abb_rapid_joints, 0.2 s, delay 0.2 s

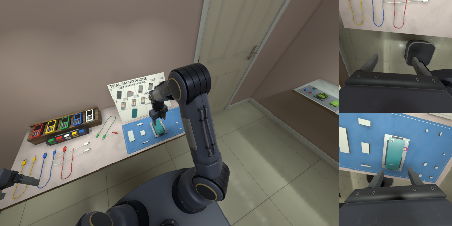R joints -31 42 -30 98 -1 47 -10, 482 -152 119, 0 0 -100, 28 -96 0, 68. L joints 34 4 -3 101 -18 64 -30, 323 470 225, 0 0 -100, 0 -100 0, 96. Torso joints 528. Base. Head -24 50. Camera 43 -29 736, 59 -26 -76, -40 -92 0
T_ROB_R: MoveAbsJ [-30.7,41.5,-30.4,97.7,-0.6,47.2,-9.6], vmax, fine, tool0;
T_ROB_R: g_MoveTo 67.7;
T_ROB_L: MoveAbsJ [33.6,4.1,-2.7,101.5,-17.9,63.6,-29.6], vmax, fine, tool0;
T_ROB_L: g_MoveTo 96.0;
Set_torso [528.1];
Set_base [0.0,0.0,0.0];
Set_head [-23.8,49.8];

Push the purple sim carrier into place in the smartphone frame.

T_ROB_R: MoveAbsJ [-14.9,44.4,-17.3,92.0,-11.3,46.3,-53.5], vmax, fine, tool0;
T_ROB_R: g_MoveTo 20.1;
